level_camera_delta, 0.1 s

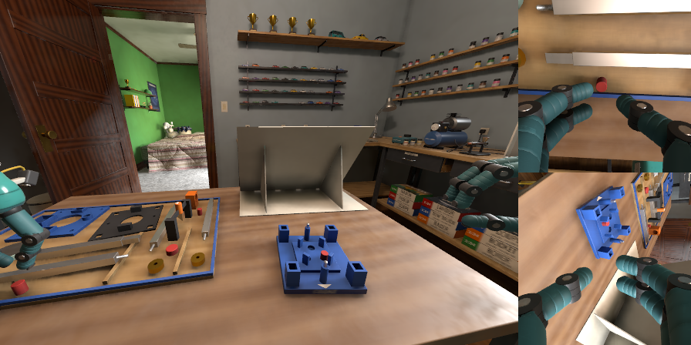R 312 127 229, -75 59 30, -55 -81 22, 22, tips 0 -20 146, 12 19 146, -12 19 146. L -394 215 218, -1 100 -1, 99 1 17, 22, tips 0 20 145, 12 -19 147, -12 -19 147. Base. Head 19 17. Camera 286, 0 30 96, 100 0 0

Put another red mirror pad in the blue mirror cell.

R500500500500500500499t500500499i500500500m500500500 L500520500500499500501t500500500i500500500m500500500 B500500500
